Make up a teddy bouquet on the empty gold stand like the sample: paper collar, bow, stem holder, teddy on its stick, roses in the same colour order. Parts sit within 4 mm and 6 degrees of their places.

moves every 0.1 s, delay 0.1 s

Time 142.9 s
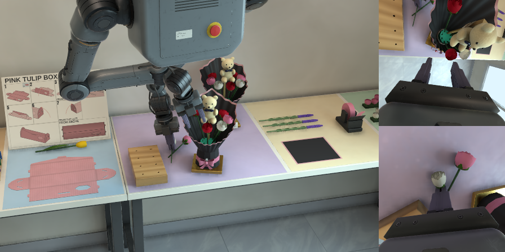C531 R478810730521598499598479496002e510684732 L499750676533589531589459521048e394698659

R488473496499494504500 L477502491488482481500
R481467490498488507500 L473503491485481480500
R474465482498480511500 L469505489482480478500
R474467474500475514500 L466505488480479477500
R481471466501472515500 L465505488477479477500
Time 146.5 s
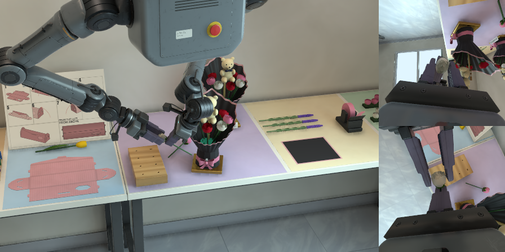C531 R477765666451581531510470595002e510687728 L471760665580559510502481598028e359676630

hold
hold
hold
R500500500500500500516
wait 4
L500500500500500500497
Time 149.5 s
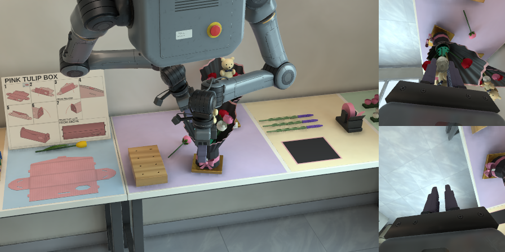C531 R505762633500600500502500600018e573707689 L498753690532591526481479596028e398690675

hold
hold
hold
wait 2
L501501500499500501500
L502502500499500502500
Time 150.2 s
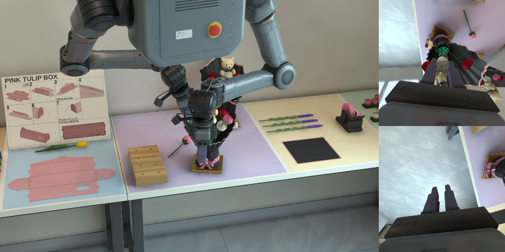C531 R505762633500600500502500600018e573707689 L498754690531591526480480596028e399690675

L504507502
L505512504
L505514504
L505513504
L503509504
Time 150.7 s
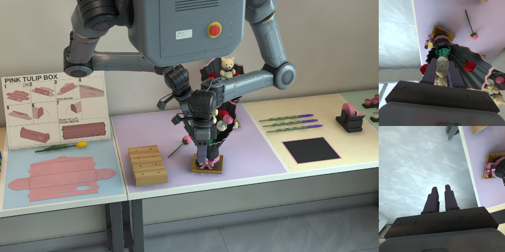C531 R505762633500600500502500600018e573707689 L501759692530592525481480596028e402691676

L501505502
L501502501
hold
hold
L500501500500500500510
hold
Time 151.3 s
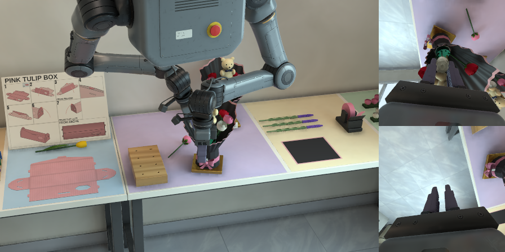C531 R505762633500600500502500600018e573707689 L501761692530592525481480596028e402691676

hold
hold
hold
hold
L500499500
L498494499
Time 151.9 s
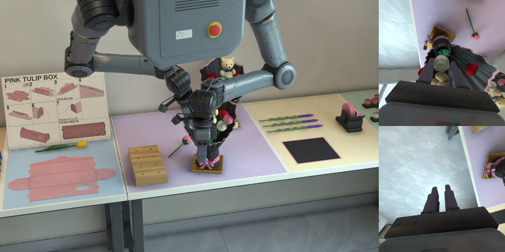C531 R505762633500600500502500600018e573707689 L501761693530592525481480596038e402691676

L495490497499500499500
L488488495497498497500
L481491494493495495495
L474502498489492491500e465493483
L470513503487489488500e460491476
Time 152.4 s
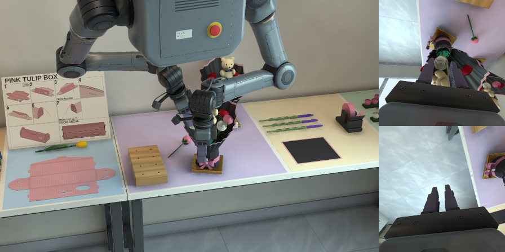C531 R505762633500600500502500600018e573707689 L493758691536592518473492596038e391689671

L468522511487486489500
L471529518488484490500
R501500500 L476534526490482492495
L480536531494482494500
L487538535499481497495
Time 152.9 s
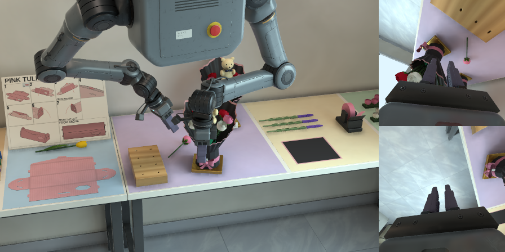C531 R505762633500600500502500600018e573707689 L478774702547587513445517582028e382690660

L493538537503481499500
L501537538507481501500e523517499
L506534537510482503500e529517501
L511530532511485504500
L514527527510489504500
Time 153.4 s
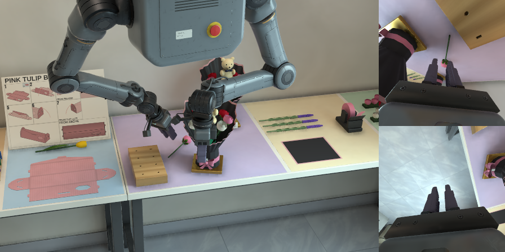C531 R505762633500600500502500600018e573707689 L479793722537585538421507561023e395699659

L512522520508493503500
L510516514505496502500
L506510508
L504505503
L501502501
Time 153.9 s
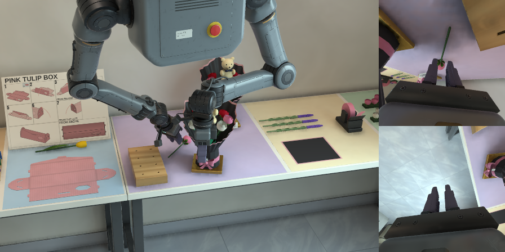C531 R505762633500600500502500600018e573707689 L483802729532582547417500556023e407703660

hold
hold
L503506504
L505513507
L507518510
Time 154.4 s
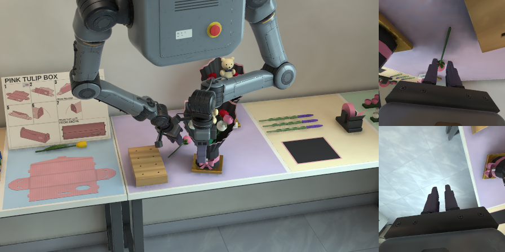C531 R505762633500600500502500600018e573707689 L485805731532582547417500556023e411703661

L507519511
L505514508
L503508505
L500504502
hold
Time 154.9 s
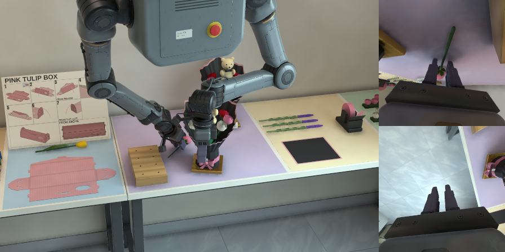C531 R505762633500600500502500600018e573707689 L487811734532582547417500556023e421704664

hold
L500500500500500500477
hold
hold
hold
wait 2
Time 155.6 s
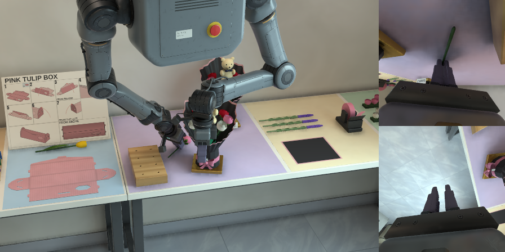C531 R505762633500600500502500600018e573707689 L487811734532582547417500556003e421704663

hold
hold
R495499507499496503530 L499495498
R490498516498491506500 L498490497
R483497526497486510500 L496483500499501499500e479496502
R478495532495482513500 L496478501498503497500e474493505
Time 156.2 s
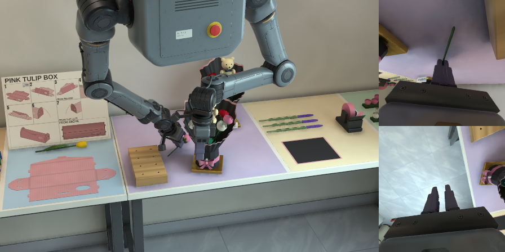C531 R501761639491600497490503599018e574705696 L486807733532582546417501556002e415703663

R477495534496482514500 L494477501496506495500
R480495531497483514500e482473570 L492477499495508493500
R479496532498483514500e487463567 L486476491496509491500
R479495532498483515500 L482476478497509490500
R476494535499481518500 L478479466500509490500
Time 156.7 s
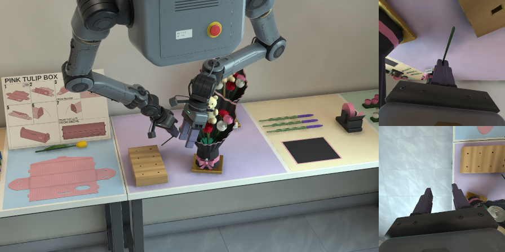C531 R489758658468593485456500590048e569689728 L480794729549580535427516566002e397698662

R474493539500480520500 L477480461503508490500
R476492537501482519500 L479481458505507489500
R480493531502486516500 L479482456507507489500
R487496519502491511500 L481483453509507488500e467487461
R494499509501495505500 L483483452511506487500e472487461
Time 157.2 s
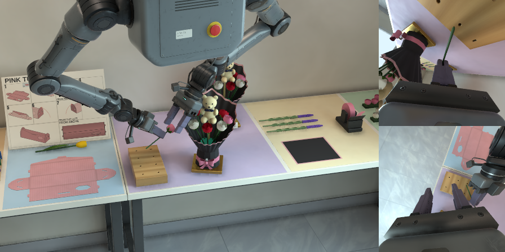C531 R478754675447581474435480573048e575675738 L468783706569564534441521578002e375691643

R498500503500498502500 L487483451513505487500
R499500501 L491483451516505486500
L498484451519504486500
L503485454521503486500
L507488462520502488500
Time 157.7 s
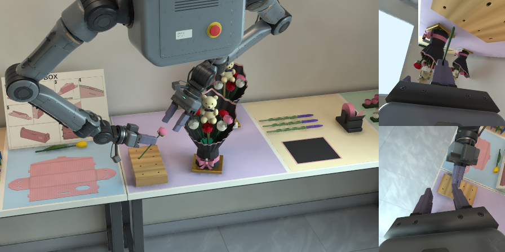C531 R477754676446580473434479572048e575674739 L464773680585532542453509588002e368688622

L510492471517501491500
L509496482511500495500
L505498491505500497500
hold
L500500500501500500500
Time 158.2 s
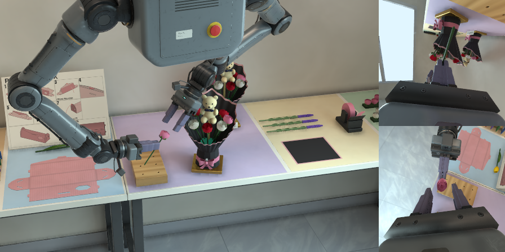C531 R477754676446580473434479572048e575674739 L467770671587516546454498589002e371691617

hold
hold
R498505499
R495510498
R490515495
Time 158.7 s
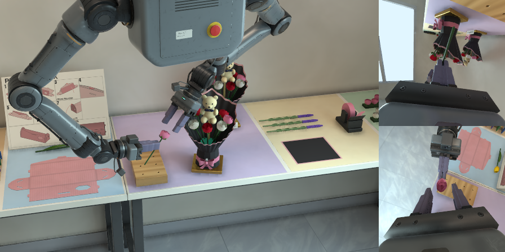C531 R476757676446580473434479572048e573676738 L467771671587516546454498589002e371691617

R487518493500500500495 L500500500
R489515494
R493510497
R497505499
R499501500500500501495
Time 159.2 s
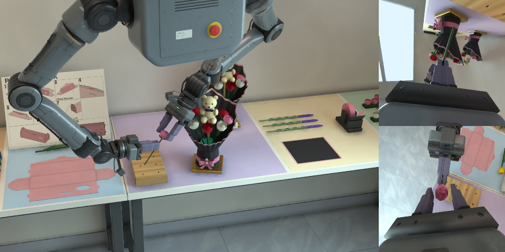C531 R472763674446580473434479572043e568681737 L467771671587516546454498589002e371691617

hold
R501500500500500500495
hold
R500500500500500500495
hold
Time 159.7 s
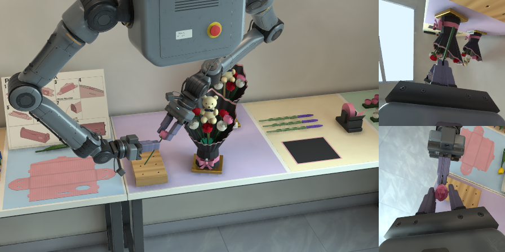C531 R472763674445579473434478572029e568681737 L467771671587516546454498589002e371691617

hold
hold
hold
hold
R500500500500500500497 L500500500500500500515
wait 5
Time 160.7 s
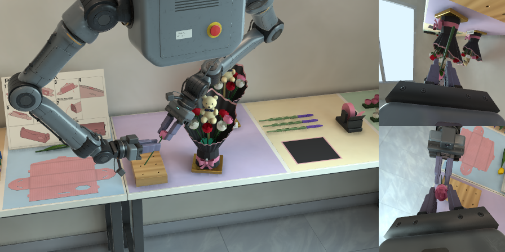C531 R472763674445579473434478572029e568681737 L467771671587516546454498589017e371691617

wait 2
R501496501501499500500 L498500499
R504491502503497499500 L494499497
R508482505507491499500 L490498495
R511471509511484498500 L488497493
R512464513515478496500 L490498495
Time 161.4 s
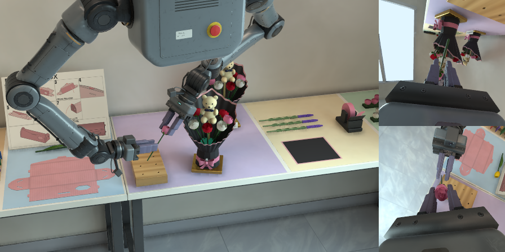C531 R475755676450583474424473559029e568676741 L463770669587516546454498589017e369688616

R512461515517473495500e465463531 L494499497
R513462517518470493500 L497499499
R513465520517470490500
R513470523514471488500
R513475527513472485500
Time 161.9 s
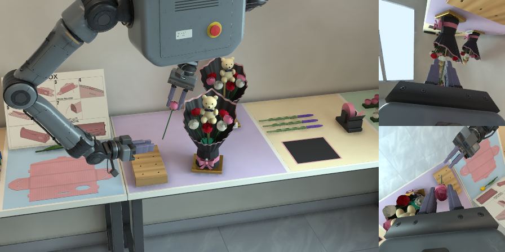C531 R482735686475595481403475503029e544653756 L461769668587516546454498589017e369688615

R513484530511474481500
R511494531508477479500e451458501
R510507528505481477500e447463494
R509521526504486475500e443477487
R508532520503491477500e449500483
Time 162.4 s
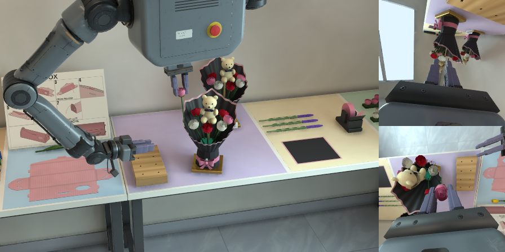C531 R489736701520598492409516463029e516633756 L462769669587516546454498589017e369688615

R509537512502495482500e457514481
R510535506502498488500e467513483 L500500499
R509528503501499494500
R507519501
R504510500500500499500
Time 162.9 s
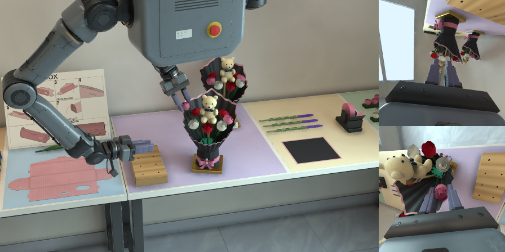C531 R493752705540591495416535459029e502641749 L461769668587516546454498589017e369687615

R501504500
hold
hold
hold
hold
R502504499500500501500
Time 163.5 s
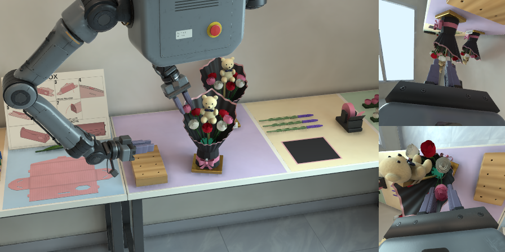C531 R494753705541591495416535459029e502641749 L461769668587516546454498589017e369687615

R505508499
R507511499
R506513500
R506513500
R506512500
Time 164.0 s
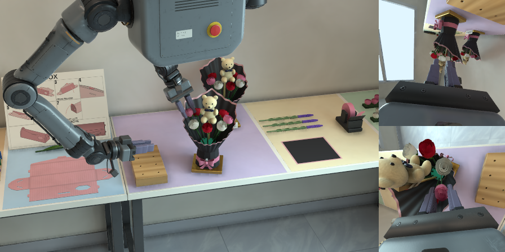C531 R496759704540591495416535459029e503646749 L461769668587516546454498589017e369687615

R504508500
R502505500
hold
hold
hold
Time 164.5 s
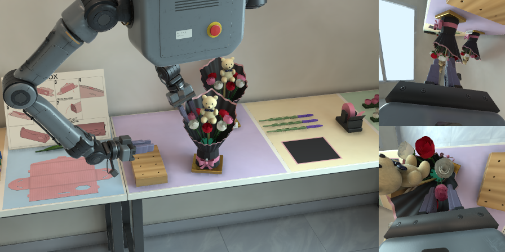C531 R498762704540592495416535459029e504648748 L461769668587516546454498589017e369687615

R500500500500501500510
R500500500500501500509
hold
hold
hold
hold
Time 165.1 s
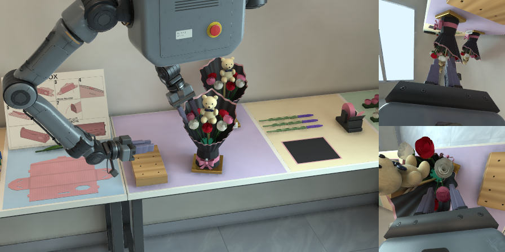C531 R498762704540592495415535459038e504648748 L461769668587516546454498589017e369687615

R499496500
R496491501
R492482501
R488471501
R484463502
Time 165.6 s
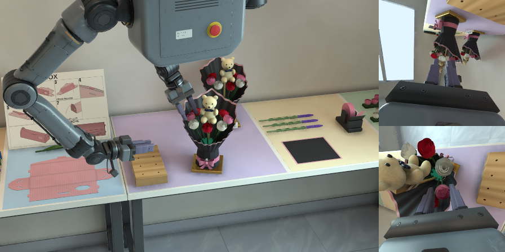C531 R495756705540592495415535460038e503642749 L461769668587516546454498589017e369687615

R482460503
R482460502e493465499 Le500500499
R483461501e490459495 Le499500504
R485465501e493465495
R488472502
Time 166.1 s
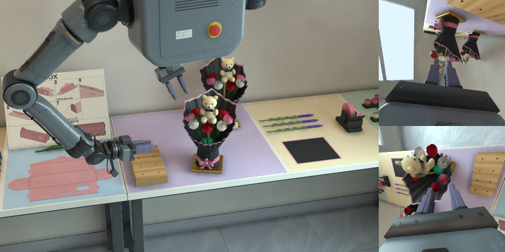C531 R486734706540592495415534459038e500623748 L461769668587516546454498589017e368687616

R492480501
R495489500
R498496500
hold
hold
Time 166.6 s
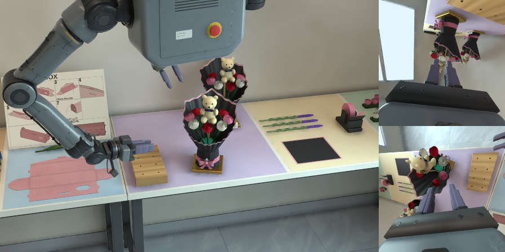C531 R483727706540592495415535459038e500619748 L461769668587516546454498589017e368687616

R500500500
hold
hold
hold
hold
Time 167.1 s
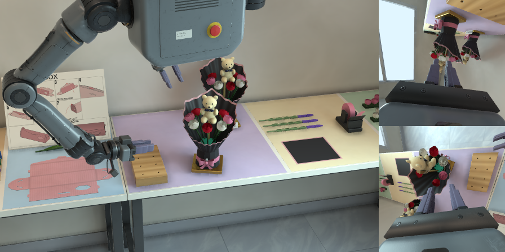C531 R483727706540592495415535459038e500619748 L461769668587516546454498589017e368687616

hold
hold
hold
hold
hold
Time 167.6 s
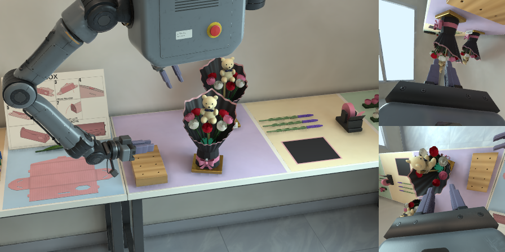C531 R483727706540592495415535459038e500619748 L461769668587516546454498589017e368687616

done
